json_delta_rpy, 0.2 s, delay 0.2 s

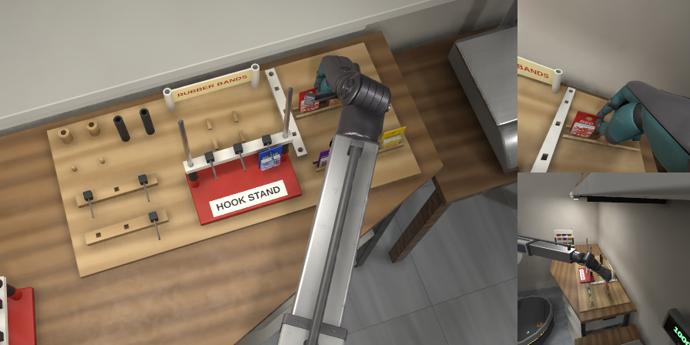R 787 -468 103, 11 17 -98, 93 -37 4, 0, tips 17 46 120, 21 59 122, 6 38 87, -9 31 78, -18 32 70. Camera 230 -79 1324, 33 -15 -93, -39 -92 1

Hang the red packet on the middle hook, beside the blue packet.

{"arm": {"position": {"x": -27.2, "y": 7.0, "z": 28.7}, "rotation": {"roll": -0.5, "pitch": 0.1, "yaw": 0.5}}}
